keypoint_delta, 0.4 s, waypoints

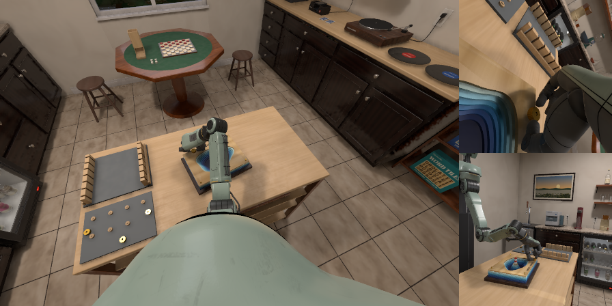R -190 729 557, -8 93 35, -99 -4 -14, 16, tips 22 32 128, 23 81 130, 8 52 89, -13 48 79. Base. Camera 796, 0 80 59, 100 0 0

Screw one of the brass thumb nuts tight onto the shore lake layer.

R515501512457503490471503456t500500500i500500500m500501500r500500500 B500500500
